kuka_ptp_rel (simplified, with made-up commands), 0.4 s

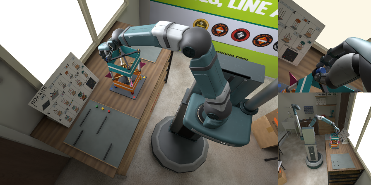R joints 101 27 91 24 3, -39 -626 342, 3 -1 -100, -22 -98 1, 7, tips 16 36 124, 24 59 125, 6 58 125. Torso joints 698. Base. Camera 454 -184 1076, -43 -22 -88, -40 92 -3

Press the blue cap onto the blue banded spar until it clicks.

PTP_REL {A1 0.01, A2 -0.65, A3 -0.32, A4 0.92, A5 0.00}
GRIP(12.0)
SET_thumb({thumb_x -0.6, thumb_y -15.5, thumb_z 3.7})
SET_index({index_x 1.5, index_y 7.8, index_z 1.4})
SET_middle({middle_x -0.2, middle_y 8.5, middle_z 1.9})
